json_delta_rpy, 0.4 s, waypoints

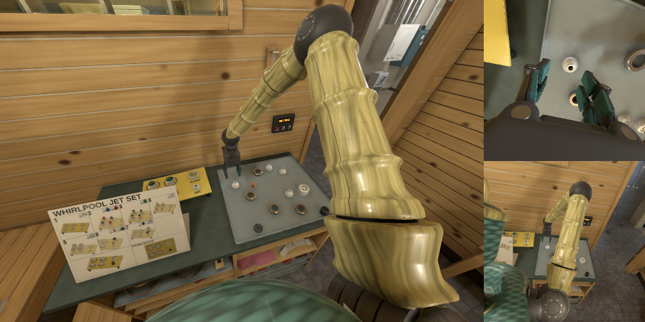R 751 -222 126, 0 1 -100, -10 -100 -1, 58. Base. Head -22 40. Camera 129 -32 754, 71 -28 -64, -37 -93 0

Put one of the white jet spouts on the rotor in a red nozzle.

{"arm": {"position": {"x": -1.2, "y": -16.6, "z": -38.9}, "rotation": {"roll": -0.3, "pitch": 0.0, "yaw": 0.0}}, "head": {"pan": 0.1, "tilt": 0.0}}
